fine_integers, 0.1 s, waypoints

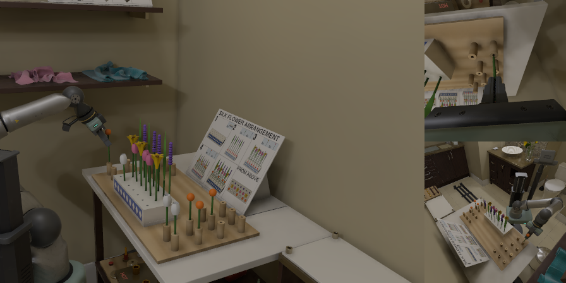R 488 10 146, 37 -38 -85, 72 70 0, 2. Camera -920 -733 670, 93 21 -31, 24 -97 4
48814,977,14559,10175,24032,-2955,229

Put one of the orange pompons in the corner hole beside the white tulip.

46689,-995,16905,10166,24045,-2930,0
